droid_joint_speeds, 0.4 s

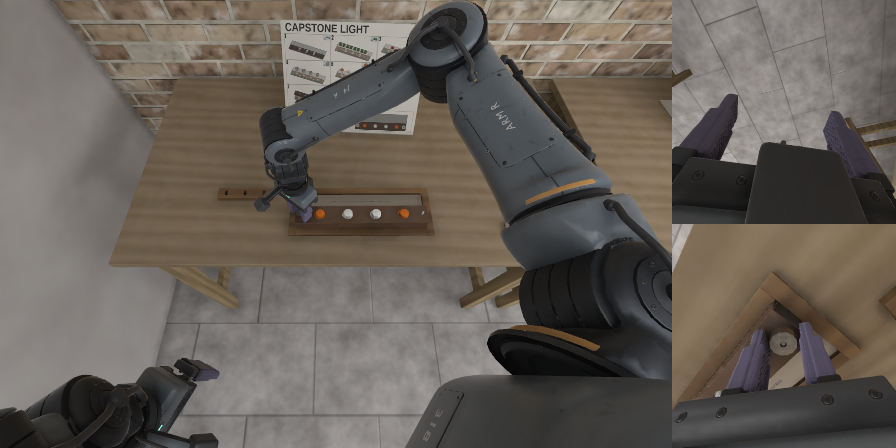R joints 99 40 -126 92 -60 6 -128, 508 -290 893, 0 -1 -100, 100 -2 0, 34. L joints 141 21 -132 134 -45 21 -155, 340 121 1077, 0 0 -100, 20 -98 0, 94. Torso joints 454. Base. Head -52 63. Camera 199 -50 1567, 28 -36 -89, -79 -62 0

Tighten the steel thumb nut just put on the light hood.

[-0.05, 0.02, 0.09, -0.01, -0.06, -0.05, 0.45, 1.00, 0.00, 0.00, 0.00, 0.00, 0.00, 0.00, 0.00, 0.00, 0.000, 0.000, 0.000, 0.000, 0.00, 0.00]
